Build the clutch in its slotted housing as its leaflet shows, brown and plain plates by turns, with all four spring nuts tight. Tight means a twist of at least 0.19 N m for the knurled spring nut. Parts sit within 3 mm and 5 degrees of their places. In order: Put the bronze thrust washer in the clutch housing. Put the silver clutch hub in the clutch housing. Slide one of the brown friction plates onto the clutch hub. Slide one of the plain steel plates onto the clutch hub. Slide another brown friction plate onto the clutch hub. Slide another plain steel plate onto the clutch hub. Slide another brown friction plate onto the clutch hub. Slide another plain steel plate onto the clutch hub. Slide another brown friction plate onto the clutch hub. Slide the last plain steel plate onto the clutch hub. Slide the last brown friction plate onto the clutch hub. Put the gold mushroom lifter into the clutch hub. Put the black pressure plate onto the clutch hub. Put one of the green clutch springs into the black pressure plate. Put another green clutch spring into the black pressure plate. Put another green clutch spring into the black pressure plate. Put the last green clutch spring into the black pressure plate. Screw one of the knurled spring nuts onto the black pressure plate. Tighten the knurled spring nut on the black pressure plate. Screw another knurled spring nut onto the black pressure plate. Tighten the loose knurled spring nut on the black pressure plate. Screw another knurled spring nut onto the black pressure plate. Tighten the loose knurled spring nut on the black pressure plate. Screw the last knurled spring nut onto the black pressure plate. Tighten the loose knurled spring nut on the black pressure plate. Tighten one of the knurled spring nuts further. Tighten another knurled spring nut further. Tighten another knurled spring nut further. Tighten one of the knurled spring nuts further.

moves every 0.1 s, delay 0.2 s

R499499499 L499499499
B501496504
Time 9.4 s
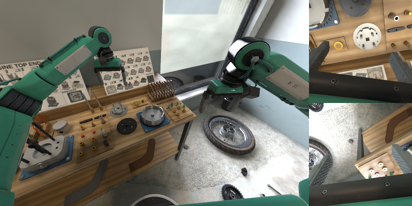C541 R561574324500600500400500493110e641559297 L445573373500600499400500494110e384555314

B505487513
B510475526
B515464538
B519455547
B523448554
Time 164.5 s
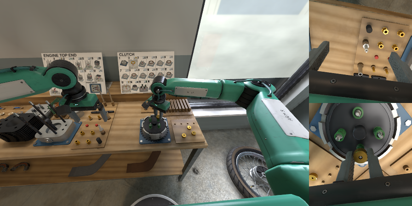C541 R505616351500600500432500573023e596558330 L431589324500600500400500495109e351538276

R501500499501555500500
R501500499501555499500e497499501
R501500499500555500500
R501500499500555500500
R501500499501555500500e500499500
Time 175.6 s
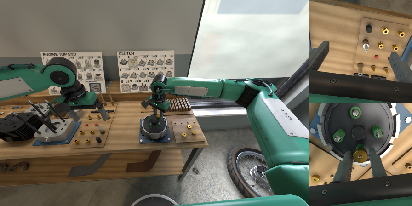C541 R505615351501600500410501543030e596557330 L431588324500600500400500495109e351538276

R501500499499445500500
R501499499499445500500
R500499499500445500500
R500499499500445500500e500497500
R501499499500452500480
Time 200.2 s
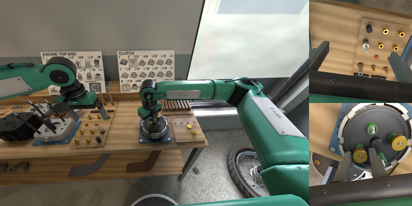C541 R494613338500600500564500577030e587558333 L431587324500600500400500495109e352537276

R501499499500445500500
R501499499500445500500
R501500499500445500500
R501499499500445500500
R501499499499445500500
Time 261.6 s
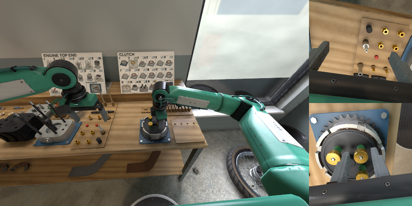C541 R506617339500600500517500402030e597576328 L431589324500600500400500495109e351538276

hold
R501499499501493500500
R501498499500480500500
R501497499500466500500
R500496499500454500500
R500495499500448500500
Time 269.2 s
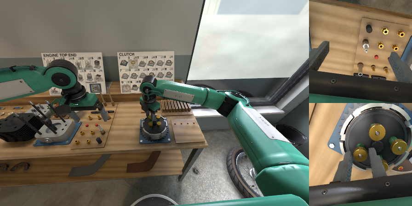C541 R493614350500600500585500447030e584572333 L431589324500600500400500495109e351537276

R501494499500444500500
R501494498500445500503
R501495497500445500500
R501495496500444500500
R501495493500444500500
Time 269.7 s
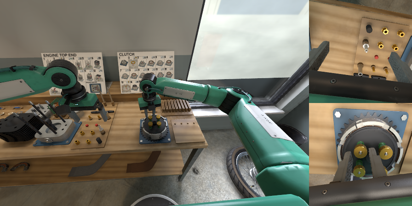C541 R493612350500600500583500556033e584568333 L431589324500600500400500495109e351537276

R502496488500444500500
R502498484500445500500
R502499481499445500500
R502500482499444500500
R502501485500444500500
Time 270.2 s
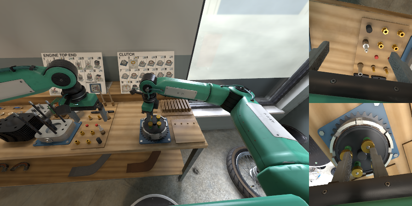C541 R493610344500600501502499600033e586566333 L431589324500600500400500495109e351537276

R502502490500445500500
R502503494499445500500
R501504496499445500500
R501504497500444500500
R501504498500444500500
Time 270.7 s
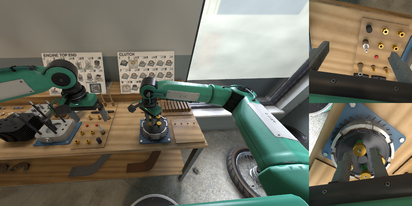C541 R494612339500600500409500542033e587566333 L431589324500600500400500495109e351537276

R501504499500445500500
R501504499500445500500
R501504499500445500500
R501504499500445500500
R501503499500446500500
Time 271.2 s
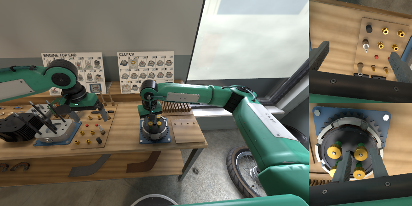C541 R494614338500600500413500451033e587567333 L431589324500600500400500495109e351537276

R501502499500453500500
R501501500500468500476
R501500500500503500500
R501499499500537500500
R501499499500553500500
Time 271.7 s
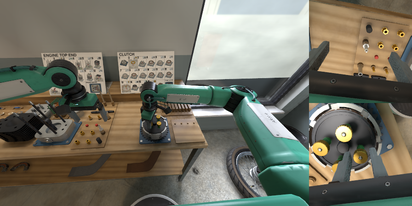C541 R494616338500600500472500404024e587567333 L431589324500600500400500495109e351537276

R501499499501556500500
R501499500501555500500
R501499500500555500500e500500500
R501499500500556500500
R502499500501556500500
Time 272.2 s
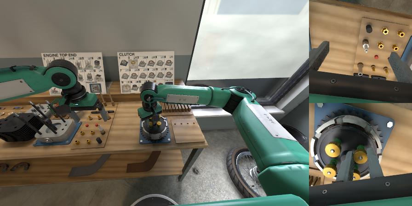C541 R494616338500600500405500470024e587568333 L431589324500600500400500495109e352537276

R502499500501555500500
R502499500501555500500
R502499500500555499500
R502499500500555499500
R502500499501556499500
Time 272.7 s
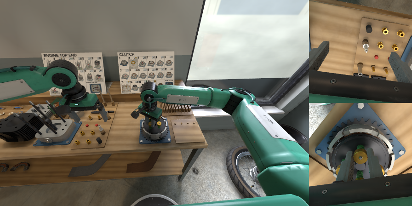C541 R494616338500600500434500575024e587570333 L431589324500600500400500495109e352538276

R502500499501556500500
R503499499500555500500
R503499499500555500500
R502500499500555499500
R502500499500555499500
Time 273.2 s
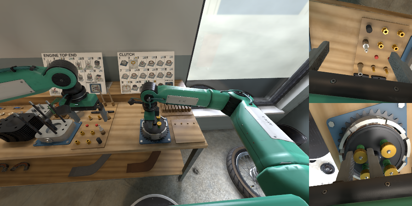C541 R494616338499600500532500595024e587572332 L431589324500600500400500495109e352537276

R502499499500555499500
R502499499500556500500
R502499499500556500500
R502499499500555499500
R502499499500555499500e499496501
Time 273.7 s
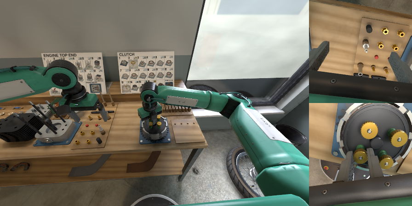C541 R494616338499600500598501519024e587576332 L431589324500600500400500495109e352537276

R502499499500555499500e500488502
R501499499500555499500
R501499499500555499500
R501499499500556500500
R501499499500552500500
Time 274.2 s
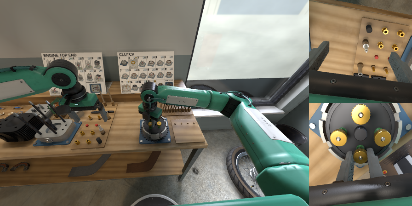C541 R494616338500600500566500425024e586574332 L431589324500600500400500495109e351537276

R501499499500532500500
hold
R501499499500502500500
hold
hold
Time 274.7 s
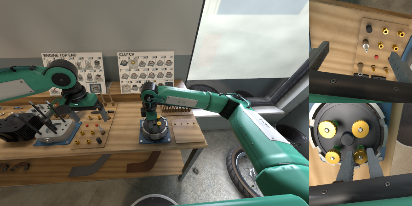C541 R494616338500600500522500402024e586576332 L431589324500600500400500495109e351537276

R501499499500500500514
R501499499500500500506
hold
hold
R501499499500498500500
R501499499500487500500
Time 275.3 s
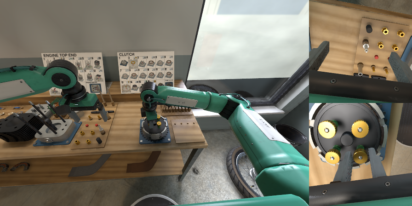C541 R494616338500600500522500402030e586576332 L431589324500600500400500495109e351537276

R501498499501473500500
R501496499501460500500
R501495499500451500500
R501495499500448500500
R501494499500448500500
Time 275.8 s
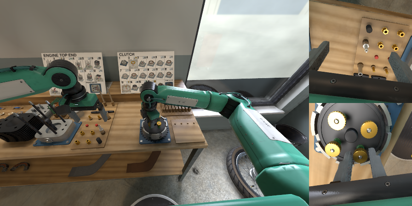C541 R494615338500600500564500423030e586574332 L431589324500600500400500495109e351537276

R502493499500447500500
R501494499500447500500
R501494500500447500500
R502494501500447500504
R504494502500447500500
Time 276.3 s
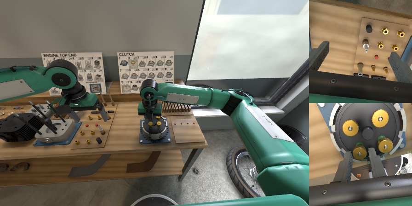C541 R494613338500600500599500512030e586570333 L431589324500600500400500495109e351537276

R505495503500447500500
R508496507500448500500
R511498511500448500500
R514499514500447500500
R516499516500447500500
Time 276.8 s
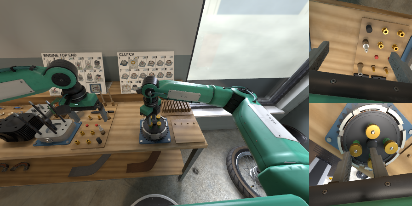C541 R497611342500600500534500594034e589567332 L431589324500600500400500495109e351537276

R516499516500447500500
R513500513500447500500
R510501509500447500500
R506503506500447500500
R504504503500447500500
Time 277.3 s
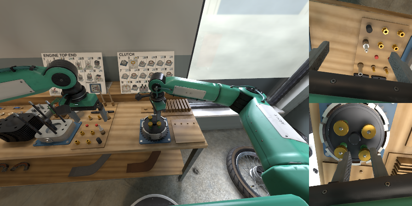C541 R503611349500600500447500585034e595566330 L431589324500600500400500495109e351537276

R503504501500447500500
R502504500500447500500
R501504499500447500500
R501505499500447500500
R501505499500447500500
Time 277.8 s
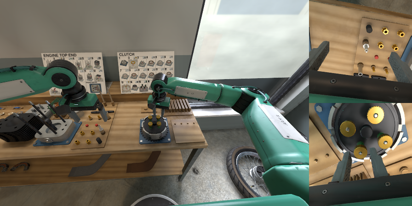C541 R505613351500600500400500501034e596566330 L431589324500600500400500495109e351537276

R501504499500447500500
R500503499500449500500
R500502499500456500500
R500501499500470500476
R501500499500504500500e498496501
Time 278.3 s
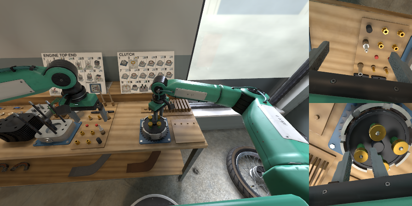C541 R505616351500600500443500418034e596567330 L431589324500600500400500495109e351537276

R501500499500538500500e500499500
R501499499501553500500
R501499499501555500500
R501500500500555500500
R501500500500556500500
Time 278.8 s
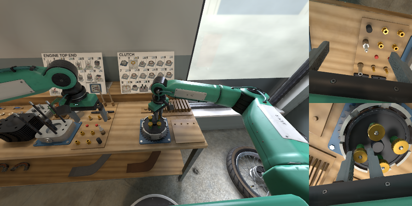C541 R505617351500600501415500448023e596567330 L431590324500600500400500495109e351538276

R501500499500556500500
R501500499501555500500
R501500499501555500500
R501500499500555500500
R501500499500555500500
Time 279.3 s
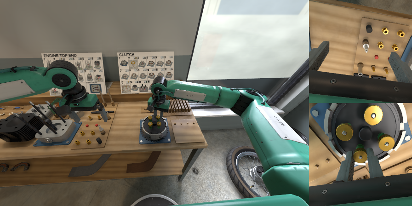C541 R505617351500600500412500548023e596569330 L431590324500600500400500495109e351538276

R501500499501555500500
R501500499501556500500
R501500500500556500500
R501500500500555500500e500502500
R501500500501555500500
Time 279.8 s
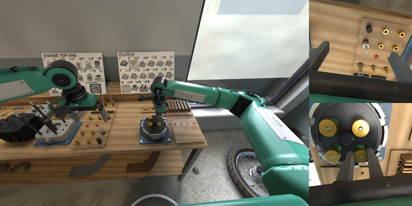C541 R505617351500600500498500600023e596572330 L431590324500600500400500495109e351538276

R501500500501555500500
R501500500501555500500
R501500500501556499500
R501500500501556499500
R501500500501555500500
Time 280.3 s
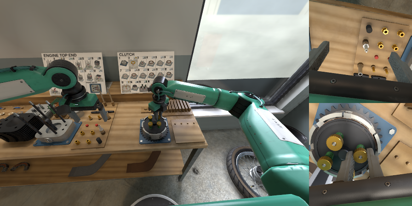C541 R505616351500600499590501543023e595573330 L431589324500600500400500495109e351538276

R501500500501555500500
R501500500501555500500
R501500500501555499500
R501500500500555499500
R501500500500556500500
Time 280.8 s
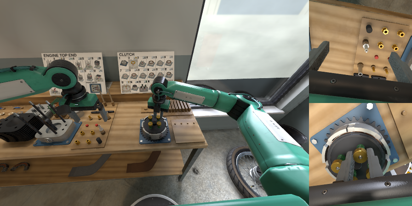C541 R505617351500600500588500452023e595576329 L431589324500600500400500495109e351538276

R501500499501556500500
R501500499501551500500
R501500499500532500500
R501500500500512500500
hold
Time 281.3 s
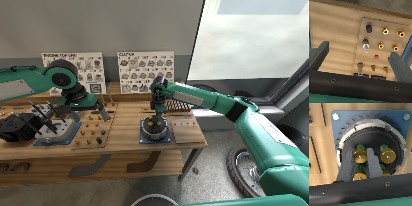C541 R505617351500600500507500400023e594580329 L431589324500600500400500495109e351538276

hold
R501500499501500500515
R501500499501500500506
hold
hold
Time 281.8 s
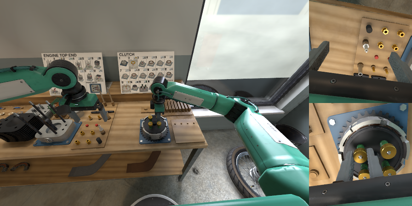C541 R505617351500600500505500400039e594580329 L431589324500600500400500495109e351538276

R501498499500496500500
R501499499500476500500
R501499499500456500500
R501499499500447500500
R500499500500445500500
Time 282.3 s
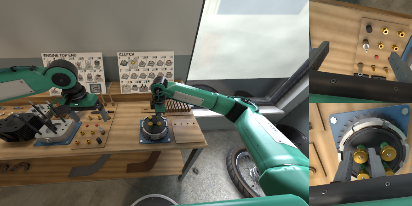C541 R505617351500600500529500404029e594578329 L431589324500600500400500495109e351538276

R500499499500445500500
R501499499500445500500
R501499499500445500500
R501499499500445500500
R501499499500444500500
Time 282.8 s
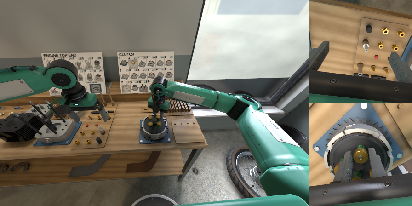C541 R505617351500600500597500477029e595575329 L431589324500600500400500495109e351538276

R501499499500444500500
R501499499500445500500
R501499499499445500500
R501499500499445500500
R500499500500445501500
